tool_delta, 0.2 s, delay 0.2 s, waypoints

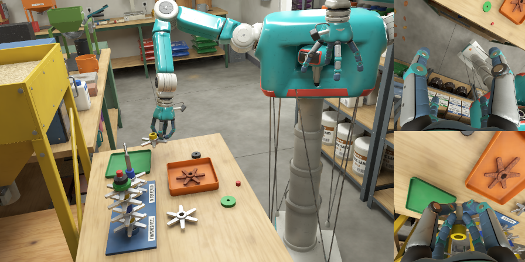R -180 598 1144, -17 98 -12, -13 -14 -98, 15, tips 0 -13 122, 14 0 121, 0 15 122, -16 0 122. L 350 292 893, 0 100 0, -98 0 17, 126, tips 0 73 123, 73 0 123, 0 -73 123, -73 0 123. Base. Camera 1597, -4 46 89, 100 8 0

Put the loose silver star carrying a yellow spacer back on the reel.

R471576435498499500486t500518489i476501485m498472480r529501479 L501500500 B501500500
